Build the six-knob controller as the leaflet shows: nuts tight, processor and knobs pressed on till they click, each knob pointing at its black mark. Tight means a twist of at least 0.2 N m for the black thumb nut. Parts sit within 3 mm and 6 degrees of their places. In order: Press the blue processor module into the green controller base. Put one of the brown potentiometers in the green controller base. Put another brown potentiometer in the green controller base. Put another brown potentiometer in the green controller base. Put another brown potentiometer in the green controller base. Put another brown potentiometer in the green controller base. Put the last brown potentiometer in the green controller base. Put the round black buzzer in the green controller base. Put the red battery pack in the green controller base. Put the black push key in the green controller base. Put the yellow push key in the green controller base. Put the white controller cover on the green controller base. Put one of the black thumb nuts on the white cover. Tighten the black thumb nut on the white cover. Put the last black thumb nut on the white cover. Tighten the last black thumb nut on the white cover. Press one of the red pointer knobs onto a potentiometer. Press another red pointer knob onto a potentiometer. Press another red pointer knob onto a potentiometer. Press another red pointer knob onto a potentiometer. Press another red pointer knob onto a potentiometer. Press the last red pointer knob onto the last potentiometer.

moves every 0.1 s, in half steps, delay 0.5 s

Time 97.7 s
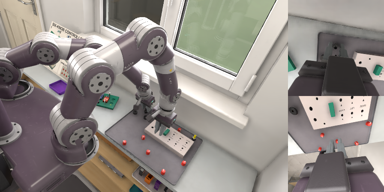C539 R540665391500600500579500439014e508549369 L529684451521594527579500439024e464588418

hold
hold
L496492498
L491464489
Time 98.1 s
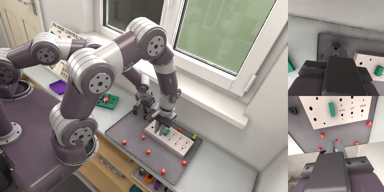C539 R540665391500600500579500439014e508549369 L529684451521594527579500439013e464588418

L477434481498496498500
L441420477496474500500
L405424479492448504500
L376448489492434506500
L361472506496430506500
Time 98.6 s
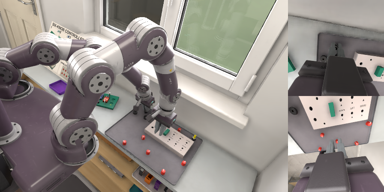C539 R540665391500600500579500439014e508549369 L528683450521594528579500439009e464585417

L366486538498430504500
L378490569500430504500
L399504592504430504500
L422520598508434502500
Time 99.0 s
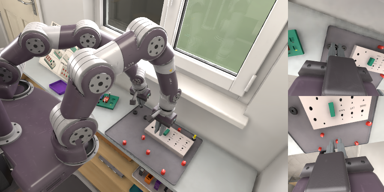C539 R540665390499600500579500439014e508549369 L514668446515595529592497460009e455565414

L454546566506456502500
L481562525504480500500
L494554504
L498536498
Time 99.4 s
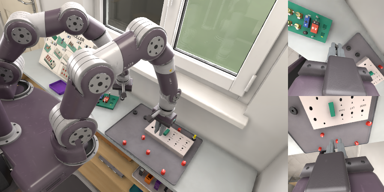C539 R540665391499600500579500439014e508549369 L487665456498595531599499511009e446560421

L498518498
L496508500
hold
Re498502502 Le508498502
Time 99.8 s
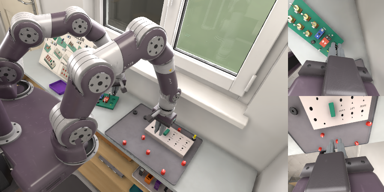C539 R540665391500600500579500439014e508549369 L479676467488594531593500537009e449569427

hold
hold
L498504500500502500500
L496508502
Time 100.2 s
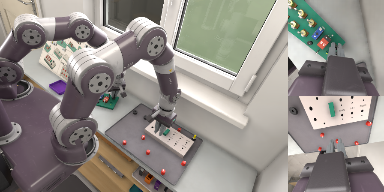C539 R540665391500600500579500439014e508549369 L479679467488594532593499537009e449571428

L496510502
L496508500
L498508500
L498508500
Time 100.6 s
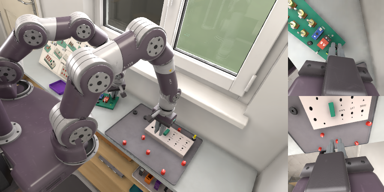C539 R540665391500600500579500439014e508549369 L479679467488594532593499537009e450570428

hold
hold
R498498500500500500510 L498502500500502500514
L498502500500502500509
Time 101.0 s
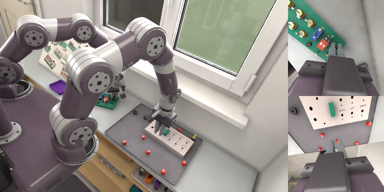C539 R540665391500600500579500439014e508549369 L479682467488594532593499536009e450572428

L498500498500500500500
hold
R502498500 L498492500
R526502507506500494500 L498464500
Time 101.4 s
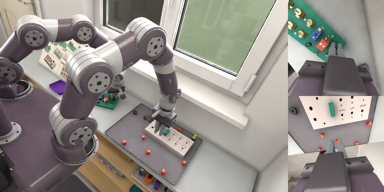C539 R540665390500600500579500439014e508549369 L479683467488594532593499536014e451573429

R555508515513502489500 L492434500498506500500
R585514523517504485500 L466426496488530505500
R603514528521506481500 L438438496475554511500
R614516531525506479500 L416456497471566510500
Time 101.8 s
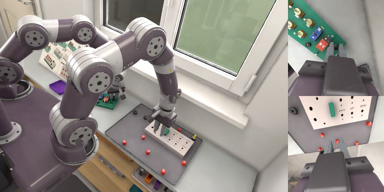C539 R540665391499600500579500439024e508549369 L479683467488594532593500536018e451573428

R618516531525504477500 L404474497472568506500
R616516531525504477500 L398484496472570504500
R608518530523506479500 L400486496474568503500
R583526527519504483500 L406488497478564499500
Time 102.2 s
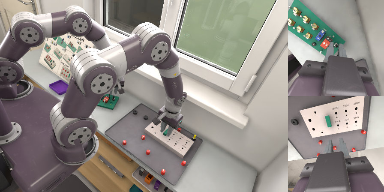C539 R554668394507599509578500438024e515555368 L474671467491596528598503521018e443559429

R553528521513502487500 L422490498482554497500
R525518513 L452494497488532499500
hold
hold
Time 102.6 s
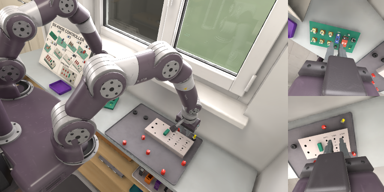C539 R579672401522594526576501435024e525568366 L454665466497599511595506469018e429549435

hold
R504512502502492500500
R510528507502484500500
R512536509500488498500
